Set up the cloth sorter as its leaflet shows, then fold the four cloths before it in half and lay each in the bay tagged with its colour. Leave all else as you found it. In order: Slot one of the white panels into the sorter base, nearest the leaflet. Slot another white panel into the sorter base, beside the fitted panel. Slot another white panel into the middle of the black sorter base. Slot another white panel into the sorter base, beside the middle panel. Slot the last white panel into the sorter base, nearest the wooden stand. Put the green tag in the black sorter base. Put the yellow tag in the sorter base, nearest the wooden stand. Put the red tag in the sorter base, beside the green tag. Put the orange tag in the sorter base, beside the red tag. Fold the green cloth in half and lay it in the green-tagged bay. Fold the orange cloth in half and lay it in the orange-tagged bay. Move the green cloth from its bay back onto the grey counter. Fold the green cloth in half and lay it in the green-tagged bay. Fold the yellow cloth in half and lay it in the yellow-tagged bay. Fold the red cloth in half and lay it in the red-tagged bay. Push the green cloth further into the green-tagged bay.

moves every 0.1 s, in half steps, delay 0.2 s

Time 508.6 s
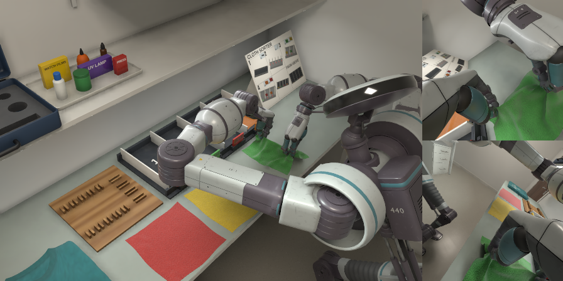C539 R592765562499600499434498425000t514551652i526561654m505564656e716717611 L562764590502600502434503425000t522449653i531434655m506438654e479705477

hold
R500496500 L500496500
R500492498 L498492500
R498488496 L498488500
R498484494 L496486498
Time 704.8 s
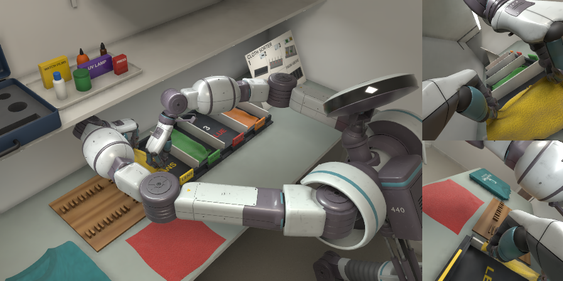C539 R461756529507600507434510425000t517553653i529560653m505567656e576706589 L428757559516595525437530428000t518451654i532441654m505439653e470711446

R514518514506500494500 L516516518e500504506
R514518514506500494500 L516518516e500508506
R514518514506500494500 L516520514e500510504
R514518514506500494500 L514518514502500498500e500510508
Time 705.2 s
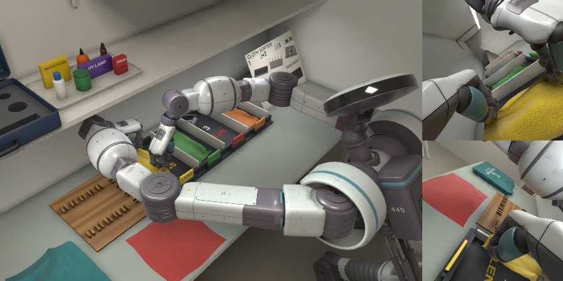C539 R464759533511599512434516426000t517553653i529560653m505567656e577706590 L431760563516595526437530429000t518451654i532441654m505439653e471712447

R514518514506500494500 L514518516
R514518516506500496500e506494506 L514518516
R514518516504500496500e506494506 L516518516
R516518516504500496500 L516518516502500498500
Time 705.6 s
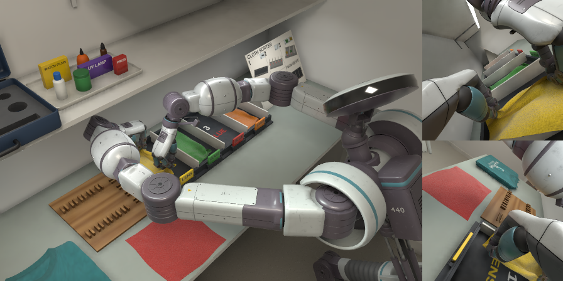C539 R467763536515598516435522427000t517553653i529560653m505567656e578706590 L434764567517595527437531429000t518451654i532441654m505439653e471714448

R514518516506500494500 L516518516
R514520516506500494500 L514518516
R512518514504500496500 L514516516502500500500
R514518514504500496500 L514518516502500498500
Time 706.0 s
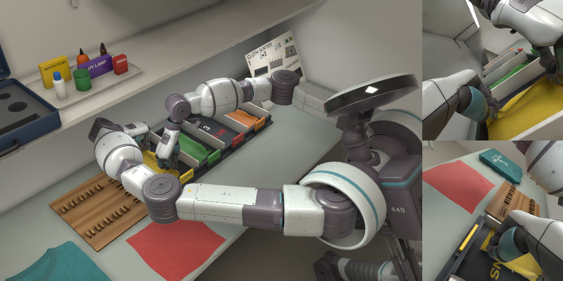C539 R470767540518596520436527428000t517553653i529560653m505567656e579705592 L438768570518594527437532429000t518451654i532441654m505439653e472717450

R516518514 L516518516502500498500
R514518512502500498500 L514514514
R510516512502500498500 L510512512
R508510508 L508510510
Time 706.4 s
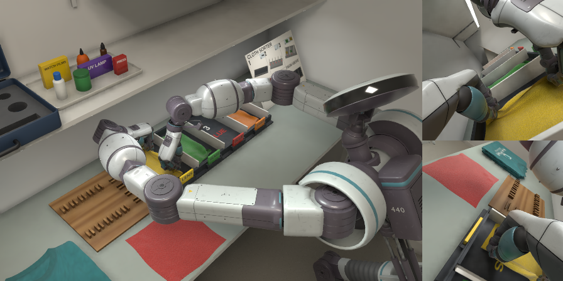C539 R473771543520595523437530429000t517553653i529560653m505567656e581706593 L441771574519594528438534430000t518451654i532441654m505439653e472719452

R506508506 L506508506
L504504504
hold
hold
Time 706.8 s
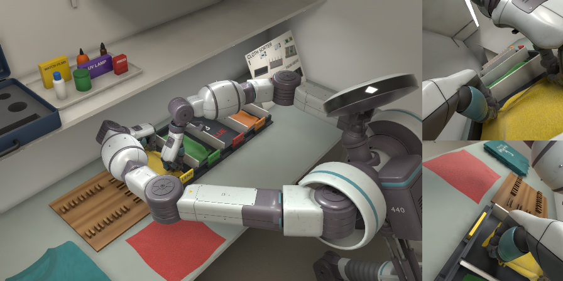C539 R475773545521595523437532429000t517553653i529560653m505567656e582707594 L442773576519594528438534430000t518451654i532441654m505439653e473720453

hold
Rt507524490i500490495m501489494 Lt506472489i497512495m501505497
Rt505508496i500505501m501499497 Lt504488495i498499500m501495500
Rt505491499i500515501m501511499 Lt503507499i498486502m501485501
Rt505486501i500517502m501512500 Lt503514499i498485500m500484500
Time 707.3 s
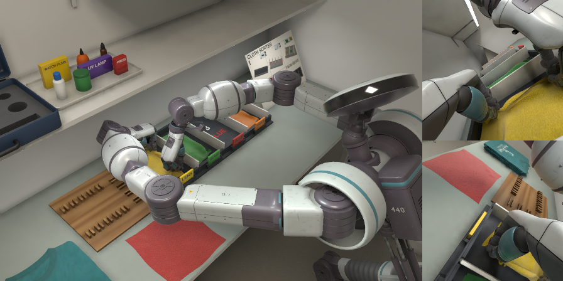C539 R475773545521595523437532429000t517553653i530559653m505567656e582707594 L443774576519594529438534430000t518451654i532441654m505438653e473721453

Rt505481501i500517501m500512499 Lt504516500i498480499m500485501
Rt501488501i500517501m500506499 Lt501511500i499486499m500493500
Ri500514500m500503499 Lt500503500i500493500
Ri500510500 Lm500497501
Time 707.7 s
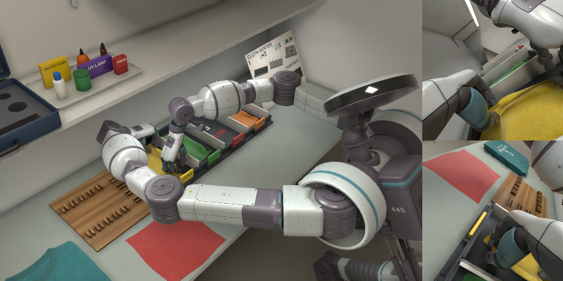C539 R475773545521595523437532429019t522539653i530576654m506580655e582707594 L442774576519594529438534430021t521463653i530423654m506422654e473721453

hold
Ri500503501
Ri500501501m500499500 Lm500497501
Ri500500501
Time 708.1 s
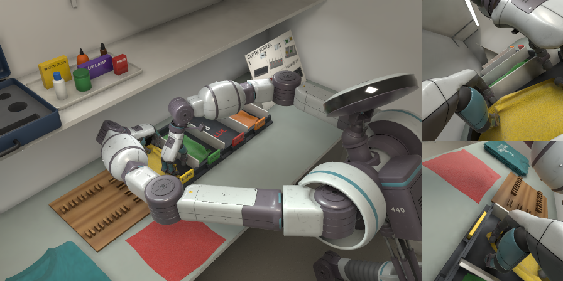C539 R475773545521595523437532429028t522535653i530586654m506582654e582707594 L442774576519594529438534429024t521464653i530419654m506421654e473721453

Ri500499501
Ri500498501m500499500 Lm500497501
Ri500498501m500499500
Ri500498500
Ri500498500 Lm500497501
R500498502 L502496502
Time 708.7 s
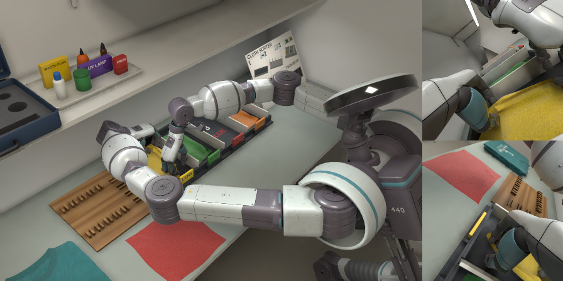C539 R475773545521595523437532429026t522535653i530583655m506581654e582707594 L442774576519594529438534429024t521464653i530419654m506420654e473721453

R500490502i500499500 L502490500t500500501m499496501
R500482500498500502500i500499500 L500480500e496480500
R500472498496500504500 L498472498498500502500e496476498
R498464498492500508500 L498462496t500500499m500498500e496476494
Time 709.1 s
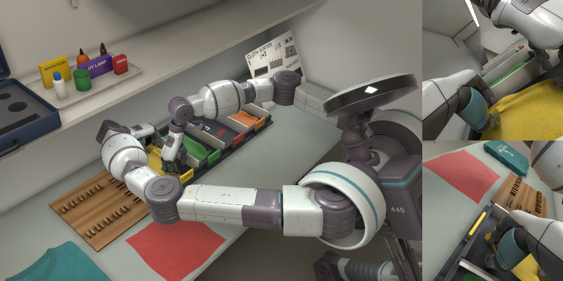C539 R475772545521595523437531429025t522535653i530581655m506580654e582707594 L442772576519594529438534430025t521465654i530419654m506419655e473720452

R496458496490500510500 L496460490498500502500t500500499m500500499
R496456494488500512500e520494516 L492456488498500502500m501502499
R494456494486500512500e520496516 L492454488498500502500m501503499
R494456494484500514500e520502516 L494456486498500502500
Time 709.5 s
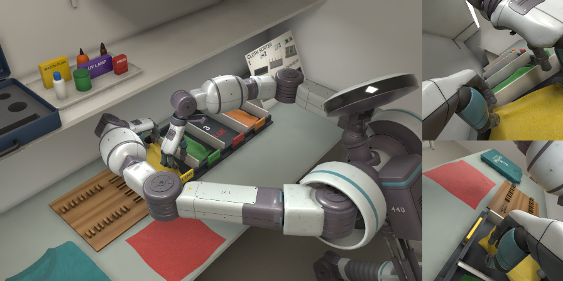C539 R474764544515597518436523427025t522535653i530580655m506580654e584706596 L442765574518595527437532429026t521464653i530419654m505417655e472715451

R494456494484500514500 L494456486m500501500
R496458496486500512500 L494458488498500500500
R496466494488500510500 L494464490
R496474496490500508500 L494470492
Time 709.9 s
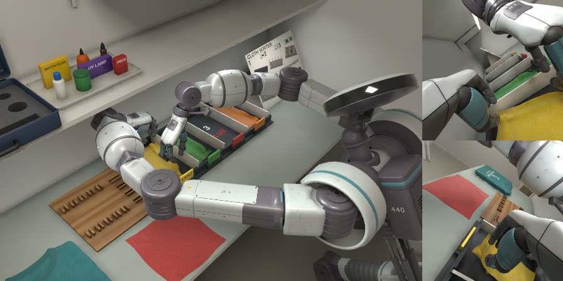C539 R473755542506600507434509425025t522535653i530580655m506580654e589706600 L440755572516595526437531429025t521464653i530419654m506420654e471710448

R496480498492500506500 L496478494
R498486498496500504500 L498488496498500502500
R500494498498500502500
R500500500 L500498500500500500500
